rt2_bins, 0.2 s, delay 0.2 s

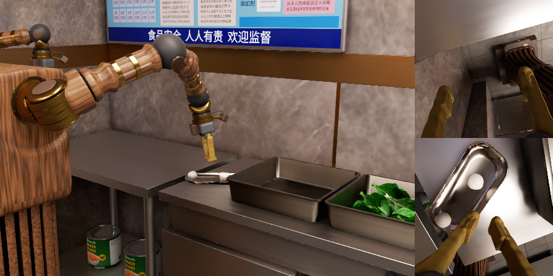R 576 -296 101, 11 -15 -98, -57 -82 6, 17. L 380 323 286, 0 0 -100, 0 -100 0, 100. Camera -622 -1225 536, 76 60 -24, 62 -79 0

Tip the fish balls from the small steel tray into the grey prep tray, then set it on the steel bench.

0 128 127 122 146 126 106 211 128 128 128 128 128 128 0
